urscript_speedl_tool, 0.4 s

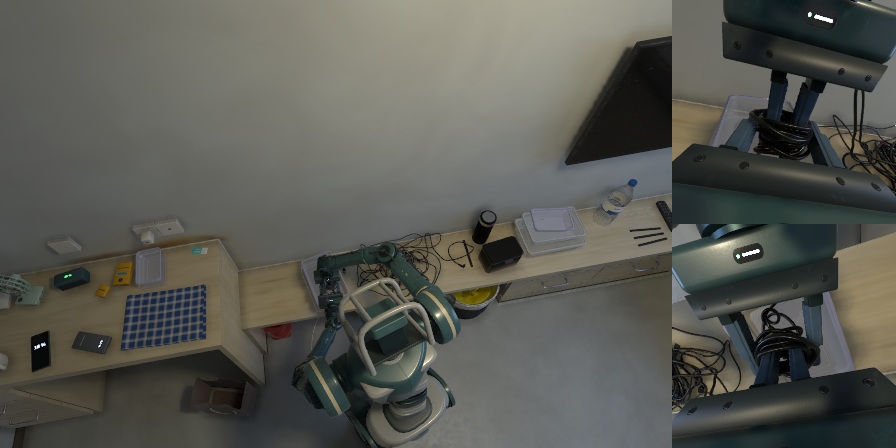R -161 1889 785, 1 100 0, -99 1 -13, 14. L -161 1885 794, -11 8 99, 99 0 11, 63. Base. Camera 1998, -6 86 50, 100 7 0

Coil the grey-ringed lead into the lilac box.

speedl(in_tool([-0.001, -0.001, -0.034, 0.00, 0.00, 0.00]), a=5) # right
rq_move(237) # right
speedl(in_tool([0.000, 0.000, 0.000, 0.00, 0.00, 0.00]), a=5) # left
rq_move(131) # left
set_base([0.000, 0.000, 0.000])
